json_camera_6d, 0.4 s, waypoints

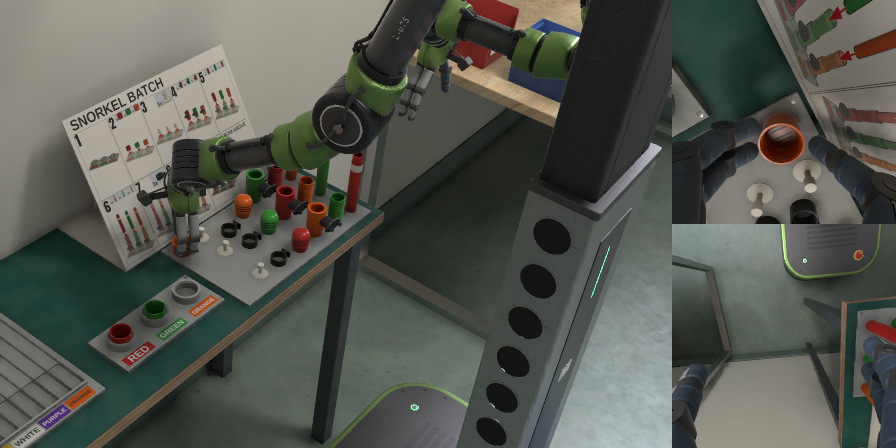R 189 -260 2006, -10 78 61, -59 44 -67, 126, tips 0 -75 146, 12 74 147, -12 74 147. L -293 28 1845, -11 78 62, -33 -62 71, 41, tips 0 29 145, 12 -29 147, -12 -29 147. Base. Camera 1984, 10 -78 -62
{"right": {"position": [0.189, -0.260, 2.006], "rotation": [0.797, 0.434, -0.420, -0.595, 0.444, -0.670], "gripper": 0.126, "thumb": [0.000, -0.075, 0.146], "index": [0.012, 0.074, 0.147], "middle": [-0.012, 0.074, 0.147]}, "left": {"position": [-0.293, 0.028, 1.845], "rotation": [-0.936, 0.128, -0.328, -0.334, -0.616, 0.713], "gripper": 0.041, "thumb": [0.000, 0.029, 0.145], "index": [0.012, -0.029, 0.147], "middle": [-0.012, -0.029, 0.147]}, "base": [0.000, 0.000, 0.000]}

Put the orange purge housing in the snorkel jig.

{"right": {"position": [0.189, -0.260, 2.006], "rotation": [0.797, 0.434, -0.420, -0.595, 0.444, -0.670], "gripper": 0.126, "thumb": [0.000, -0.075, 0.146], "index": [0.012, 0.074, 0.147], "middle": [-0.012, 0.074, 0.147]}, "left": {"position": [-0.291, 0.023, 1.834], "rotation": [-0.939, 0.124, -0.320, -0.326, -0.617, 0.717], "gripper": 0.018, "thumb": [0.000, 0.023, 0.144], "index": [0.012, -0.023, 0.146], "middle": [-0.012, -0.023, 0.146]}, "base": [0.000, 0.000, 0.000]}
